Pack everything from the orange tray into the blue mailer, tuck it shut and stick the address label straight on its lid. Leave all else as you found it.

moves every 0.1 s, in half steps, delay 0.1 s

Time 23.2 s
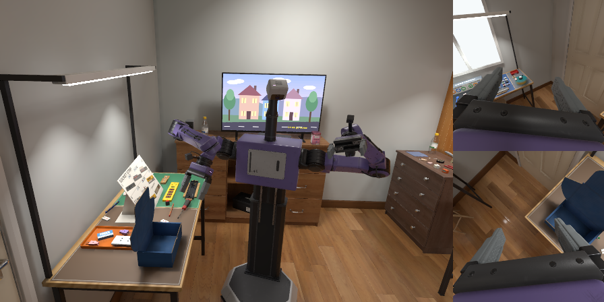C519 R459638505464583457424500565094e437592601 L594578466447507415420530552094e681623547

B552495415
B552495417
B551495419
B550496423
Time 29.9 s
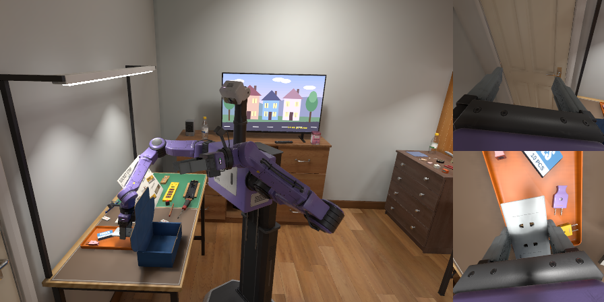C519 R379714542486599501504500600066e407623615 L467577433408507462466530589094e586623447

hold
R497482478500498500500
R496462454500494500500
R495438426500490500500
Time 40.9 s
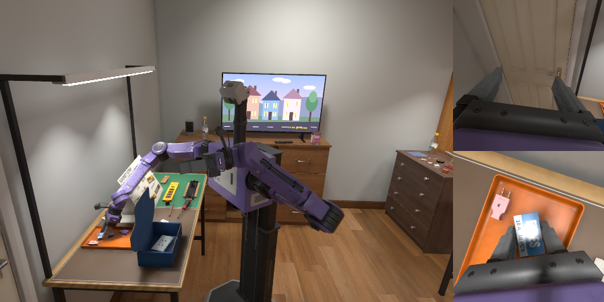C519 R345725553459588476450500587048e408632624 L467577433408507462466530589094e586623447

hold
R500500500500500500497
hold
R500496500
R500482500
R500466500
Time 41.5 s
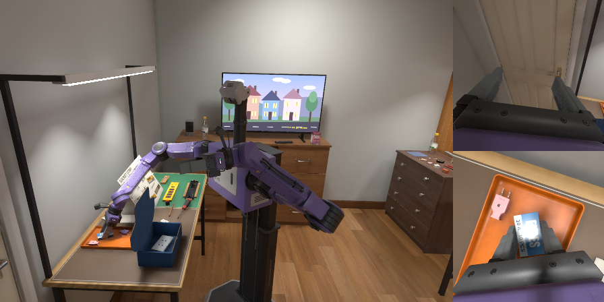C519 R345725553459588477450500587044e408632624 L467577433408507462466530589094e586623447

R504452502
R508446504
R512450507
R512460505
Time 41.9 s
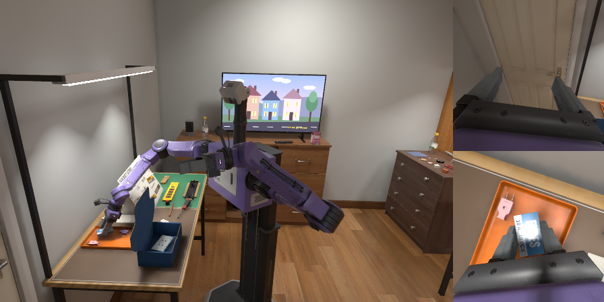C519 R345718553459588477450500587044e409628627 L467577433408507462466530589094e586623447

R508476506
hold
hold
hold
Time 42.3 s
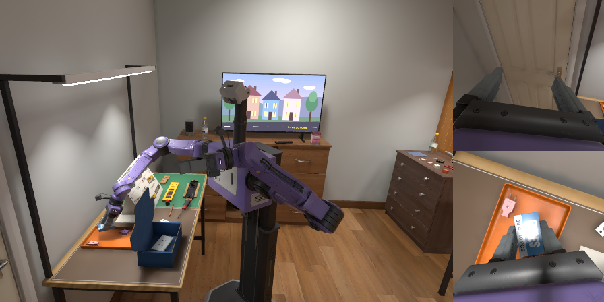C519 R347713554459588476450500587044e409626630 L467577433408507462466530589094e586623447

R514476495504502494500
R528450491507506488500
R545418486511510479500
R557402483513512475500
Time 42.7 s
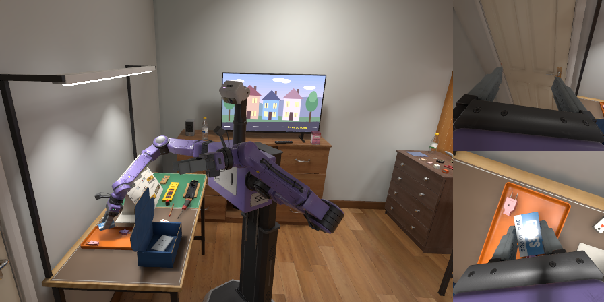C519 R350708553463591480452500588044e409622630 L467577433408507462466530589094e586623447

R567390481513514471500
R573388479513514471500
R575388479513514473500
R577390478511514477500
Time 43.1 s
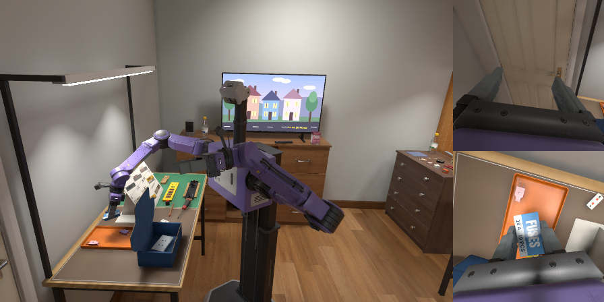C519 R359691551475596488459501591044e410614629 L467577433408507462466530589094e586623447

R579390478509514480500
R583392478507516484500e510458492
R587396478503516488500e512458495
R589400478502516492500
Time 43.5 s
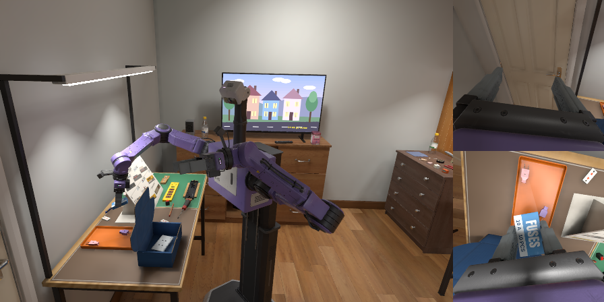C519 R373672547486599495467500594044e412605627 L467577433408507462466530589094e586623447

R593404478502514498500
R597408476500514504500
R603418475498514510500
R607428475497516514500
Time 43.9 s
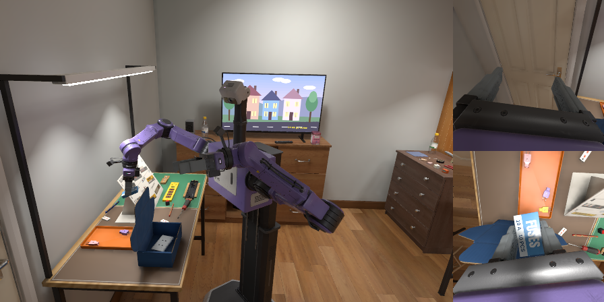C519 R391653542486599497476500597044e415595627 L467577433408507462466530589094e586623447

R613446475497516520500
R615466473497516526500
R613504473495516528500
R603540473495514528500
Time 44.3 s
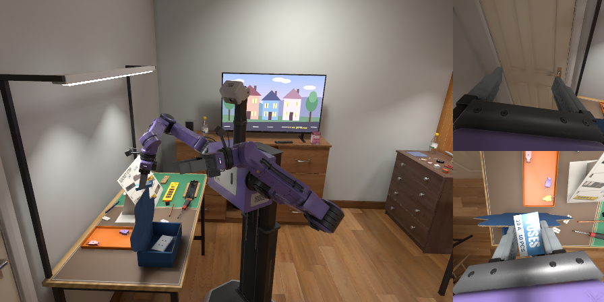C519 R409644538475597496485500599044e418589624 L467577433408507462466530589094e586623447

R579580476497512524500
R555606481499508520500
R529622485499506514500
R513628487498504510500
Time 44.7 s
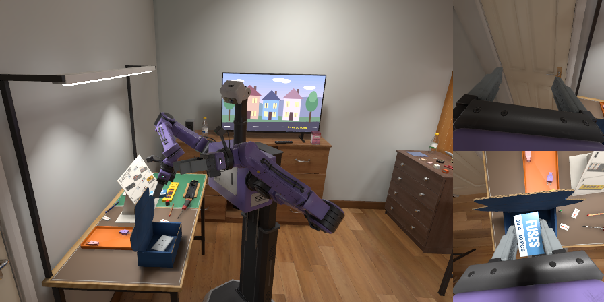C519 R425658534458591498493499600044e417588609 L467577433408507462466530589094e586623447

R499630488
R492630490498502504500
R486628491
R484622491
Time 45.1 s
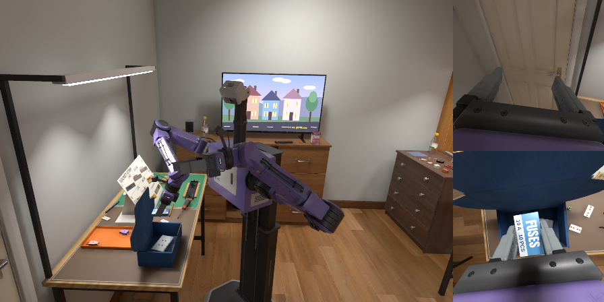C519 R425681531454589498495500600044e414598598 L467577433408507462466530589094e586623447

R484600493500500502500
R488576497
R492542498
hold
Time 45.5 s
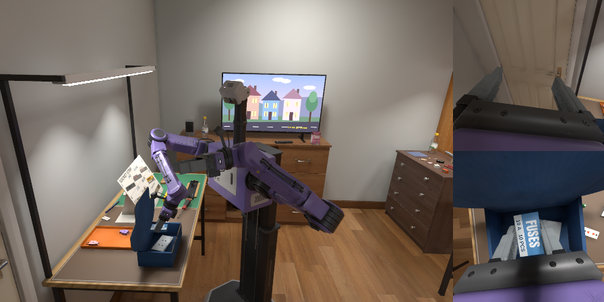C519 R422699530453588498495499600044e412607593 L467578433408507462466530589094e586623447

hold
hold
hold
R500500500
R496512504500504500500
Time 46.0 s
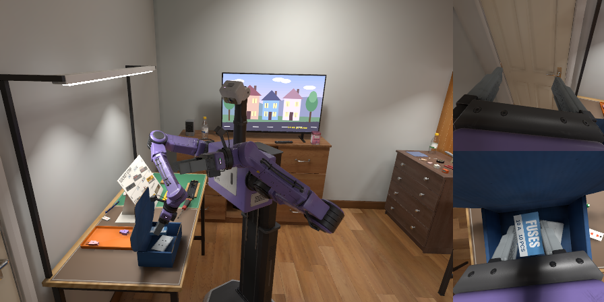C519 R422700530453588498495500600044e412607593 L467577433408507462466530589094e586623447

R488534511500510500500
R485558513500512500500
R488574511
R494576506
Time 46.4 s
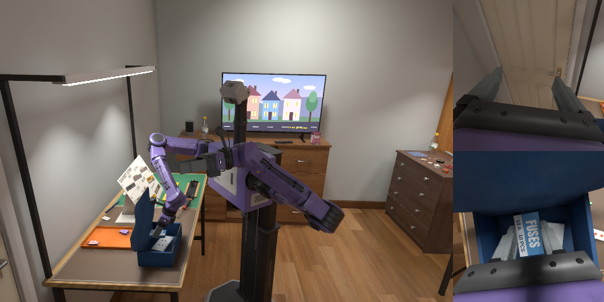C519 R420708532453588501501500600044e411612592 L467577433408507462466530589094e586623447

R500564502
R500550500
R502538500
R500526500498500500513
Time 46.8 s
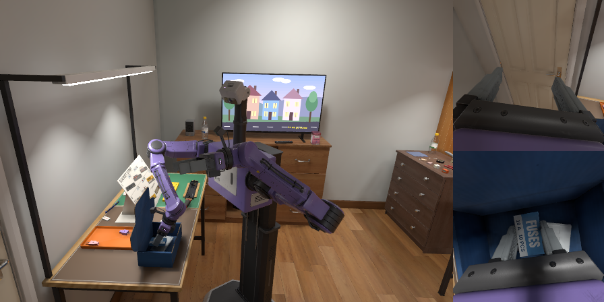C519 R420718532453588501501500600044e411619589 L467577433408507462466530589094e586623447

hold
R500504500
hold
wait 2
R500472500
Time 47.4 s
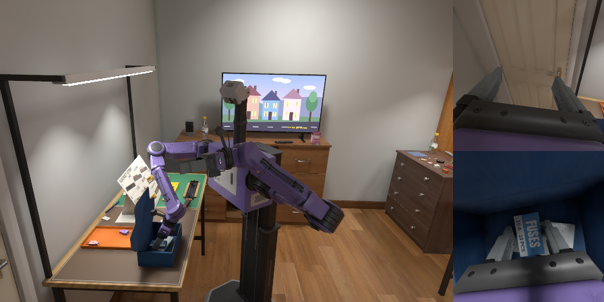C519 R420720532453588500501500600057e411620589 L467577433408507462466530589094e586623447

R500442500
R500406502
R504386504500496500500
R510374508502486498500
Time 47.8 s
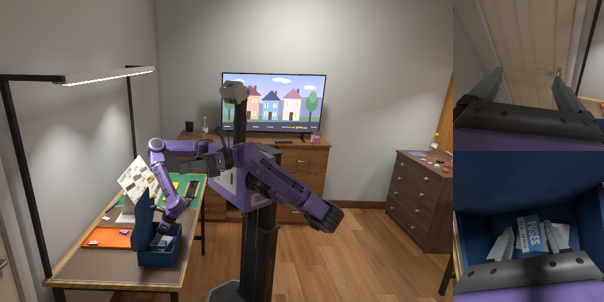C519 R420709532453588500501501600057e411611593 L467578433408507462466530589094e586623447

R517370511502476498497
R519370515502468496500
R517370517502464496500
R511368520502462494500
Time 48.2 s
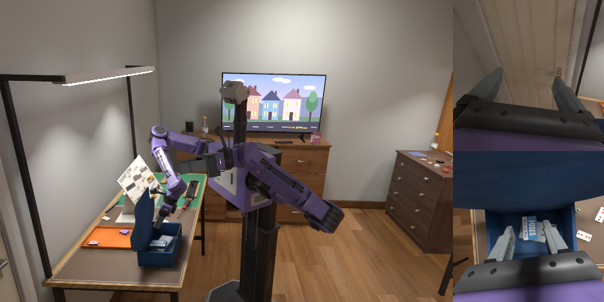C519 R423686534455589494486500599054e413598606 L467578433408507462466530589094e586623447

R501368522502460496497
R487372527502460496500
R473376529502458496500
R454388534504458494500
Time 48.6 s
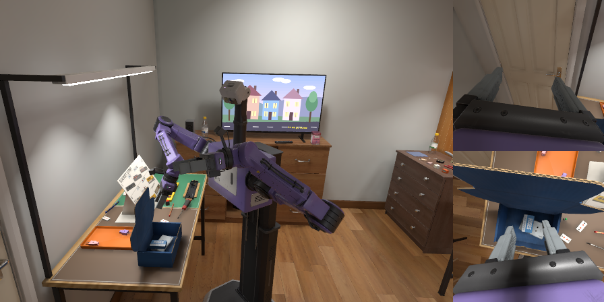C519 R422663538460590484463500593051e417591626 L467577433408507462466530589094e586623447

R436400537504456494497
R416430542504456494500
R402462545504454496497
R394502545504454496500
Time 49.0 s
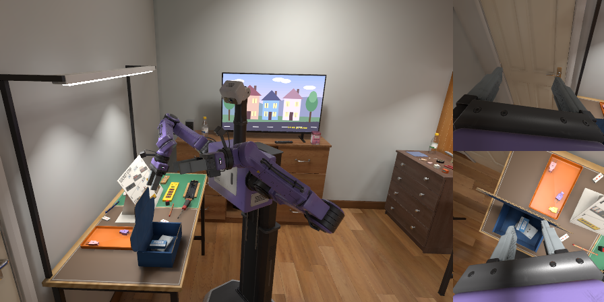C519 R411647545469592476439500580045e421596643 L467577433408507462466530589094e586623447

R394536543504456498500
R404568540506456498500
R418590536506456498500
R437608533506456498500
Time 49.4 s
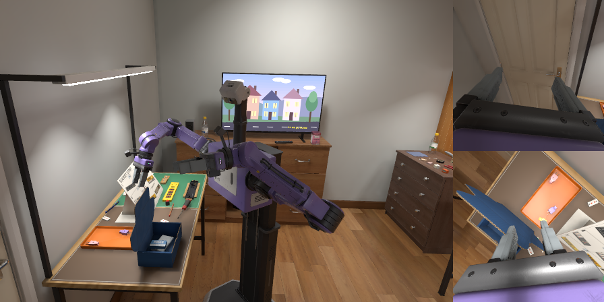C519 R393654552479593471420500560045e422605650 L467577433408507462466530589094e586623447

R453620528504458498497
R471626525504458500500
R485630525504458500500
R497630522506458500500
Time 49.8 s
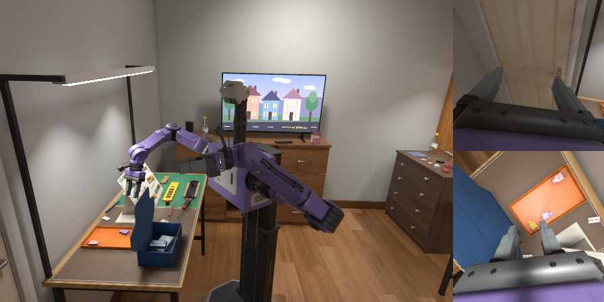C519 R385672557487594470408501540042e421611652 L467577433408507462466530589094e586623447

R507632520506458500500
R513630517506458500500
R515622515504460500500
R515600513504468500500
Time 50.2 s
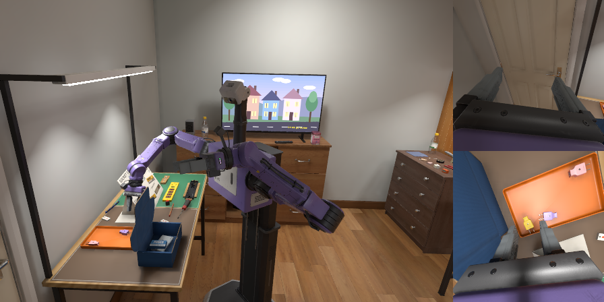C519 R386698561497596471401500511042e417617648 L467577433408507462466530589094e586623447

R510574510502476500500
R506542506
R504518502500494500500
hold
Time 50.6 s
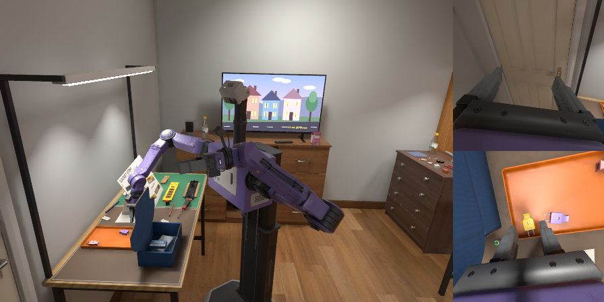C519 R387711562501596472400500498042e416619646 L467577433408507462466530589094e586623447

hold
hold
R502524494500494500500
R502546490500488500500
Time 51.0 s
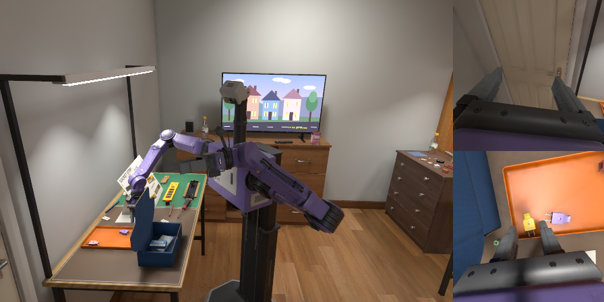C519 R387712562501596472400500497042e416619645 L467577433408507462466530589094e586623447

R503562486500486500500
R501560488500488500500
R502552492
R502544498
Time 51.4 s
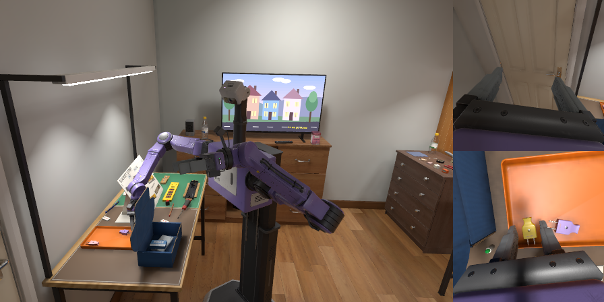C519 R388723560503596473401500489042e412622639 L467578433408507462466530589094e586623447

R502528500
hold
hold
R498500500500500500460
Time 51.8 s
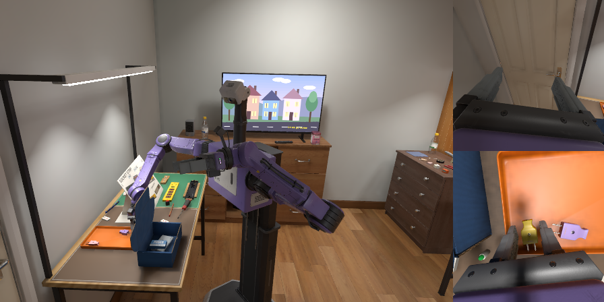C519 R388726560503596473401500489042e412624638 L467577433408507462466530589094e586623447

R500500500500500500460
R500500500500500500460
R500498500500500500490
R500496500500500500490
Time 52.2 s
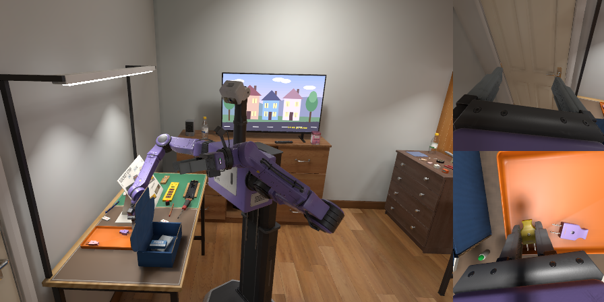C519 R388726560503596473401500489027e412624638 L467577433408507462466530589094e586623447

R500482500500500500490
R500468502
R500454506
R498448510
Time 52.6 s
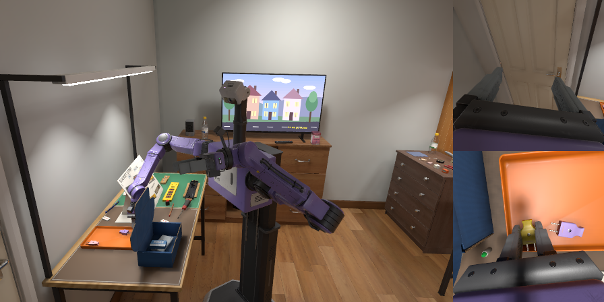C519 R388721560503596473401500489027e413622640 L467577433408507462466530589094e586623447

R499450514
R499460512
R500476508
R500488504
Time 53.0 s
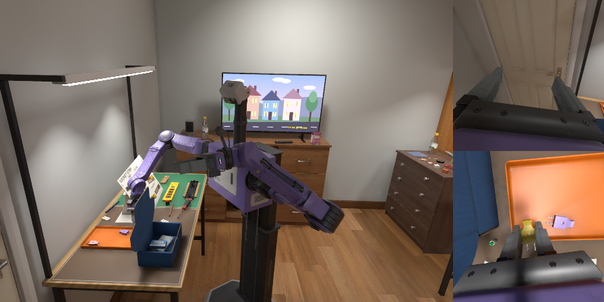C519 R388714562503596473401500489027e415620644 L467577433408507462466530589094e586623447

hold
hold
hold
R500474508
R503444518502502502500
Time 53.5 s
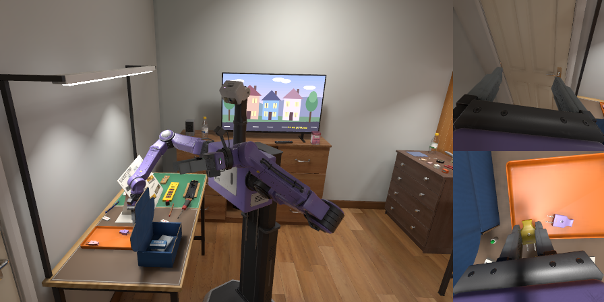C519 R388713563503596473401500489027e415619645 L467578433408507462466530589094e586623447

R507410528504504502500
R512390536506504500500
R520378537506504500500
R530376535506504500500
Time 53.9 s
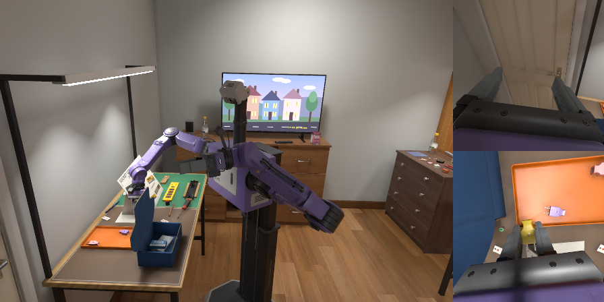C519 R389697567502597475400500491027e420617652 L467577433408507462466530589094e586623447

R541378528508506500500
R555382520510508500500
R574396507510508498500
R592414492510508498500
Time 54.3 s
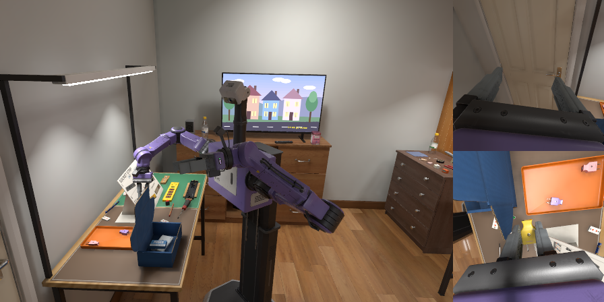C519 R398674572500598479400499496027e428617662 L467577433408507462466530589094e586623447

R605452471510508500500
R610490455508506500500e478466467
R601532439506506500500e464462448
R589562432504504498500e453464426
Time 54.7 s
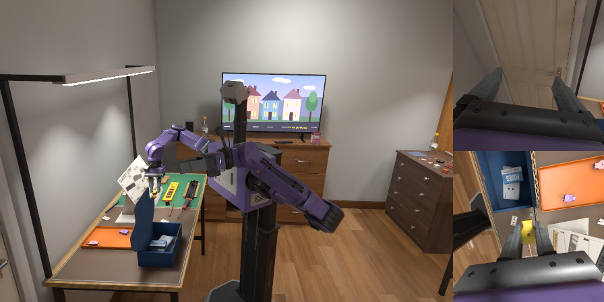C519 R417670565499599484400499500027e425611657 L467577433408507462466530589094e586623447

R571586429e448468410
R555600429502502498500e445482398
R539608432e447502396
R527606437
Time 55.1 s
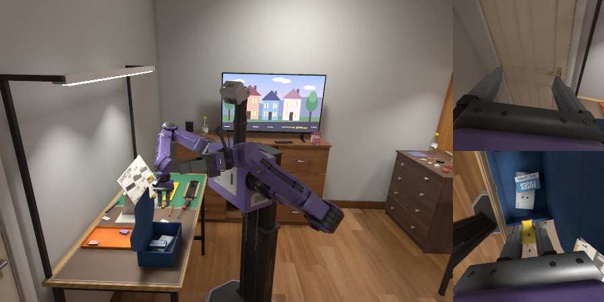C519 R426683555499599487400500501027e418607645 L467578433408507462466530589094e586623447

R520590447
R512570461
R507542478
hold
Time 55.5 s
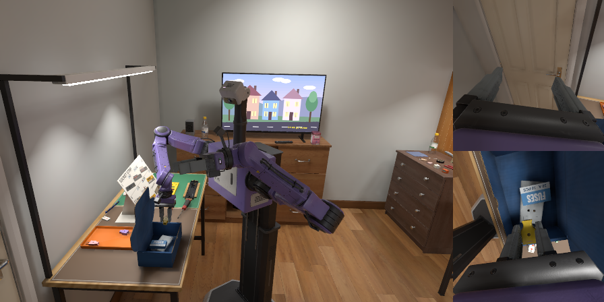C519 R429699545500599487400500502027e410610627 L467578433408507462466530589094e586623447

hold
hold
hold
R500524500
R500548500
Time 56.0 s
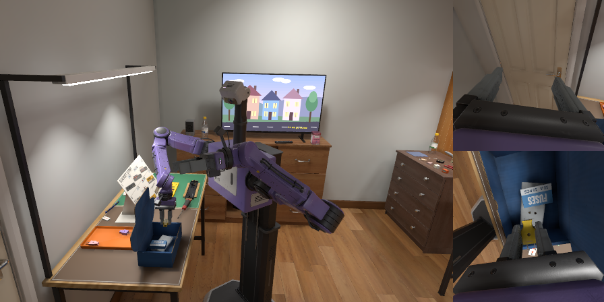C519 R430700545500599486400500502027e410611626 L467577433408507462466530589094e586623447

R500572500
R500578500
R500570500
R500556500
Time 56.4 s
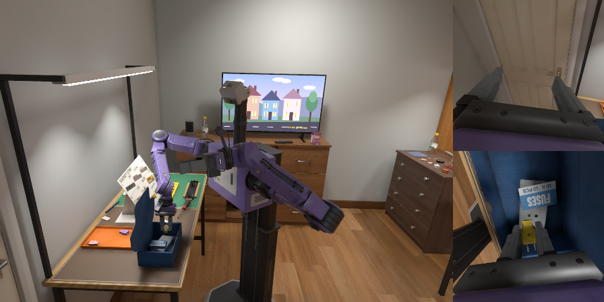C519 R430712545500599487400500502027e408617622 L467577433408507462466530589094e586623447

R500542500
R500532500500498500513
R500520500
hold
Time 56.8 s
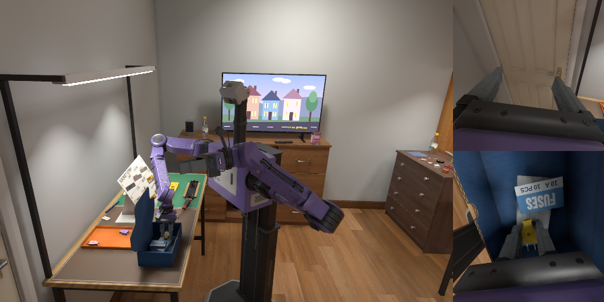C519 R430720545500599486400500501040e408620619 L467577433408507462466530589094e586623447

R500502500
hold
hold
R500470500
R500440500
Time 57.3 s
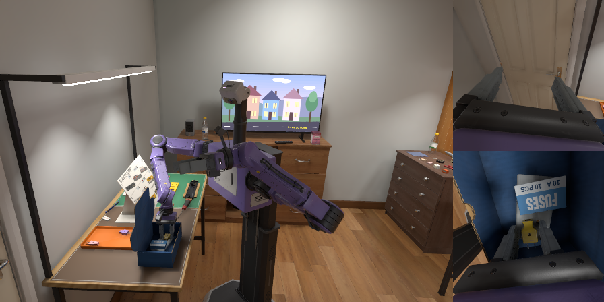C519 R430720545500599486400500501040e408620620 L467577433408507462466530589094e586623447

R500404500498504500500
R500384502500508500500
R498370504498520500500
R498366504498532500500
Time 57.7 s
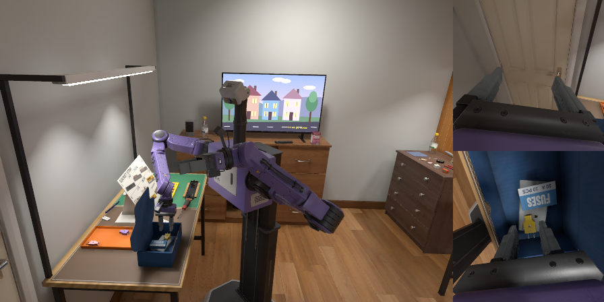C519 R429703545499599486400500504040e410610627 L467577433408507462466530589094e586623447

R496366506498540500500
R492366506498544500500
R484366507498544500500
R478366507498544500500
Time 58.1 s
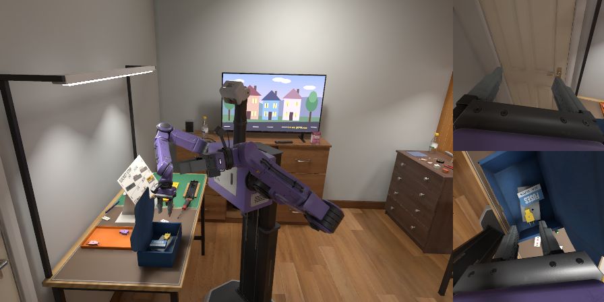C519 R428679546495599484404500527040e415602635 L467577433408507462466530589094e586623447

R466368510498544500500
R456370510498544500500
R441380513498544502500
R425396513498544502503
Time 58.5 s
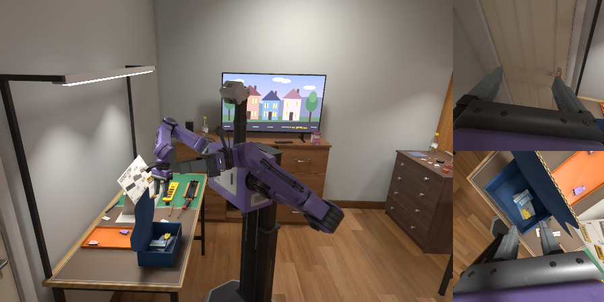C519 R422656548491598484414500552040e420596640 L467577433408507462466530589094e586623447

R407430516498546502500
R395468517498546502500
R389516519498546502500
R391554521498546504500e486530503
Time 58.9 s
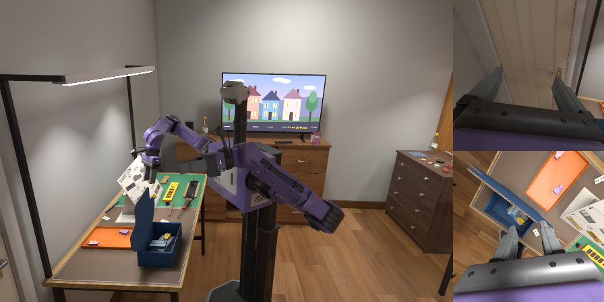C519 R408645550486598486430500571043e421595642 L467577433408507462466530589094e586623447

R403586520498544504500
R415604520498544506500
R427616519498544504500
R435622519498544504500
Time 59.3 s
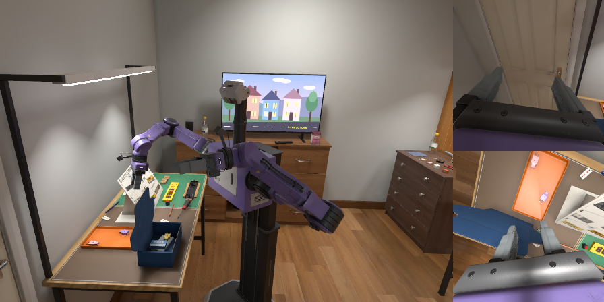C519 R389659554480598490455500589043e418602641 L467577433408507462466530589094e586623447

R445626517500544504500
R451628516500544506500
R459632516500544506500
R461632516498544506500
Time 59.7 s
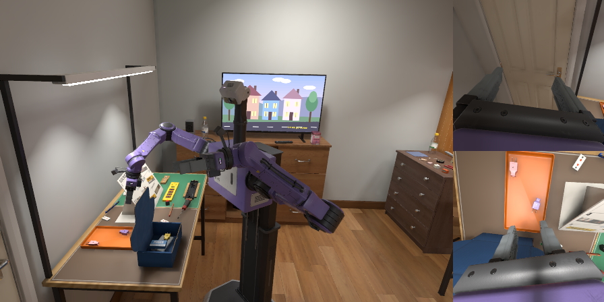C519 R379681557476597496481500598043e414608637 L467577433408507462466530589094e586623447

R465630516498544504500
R469624515498542504500
R475604513500536504500
R482578511500526504500
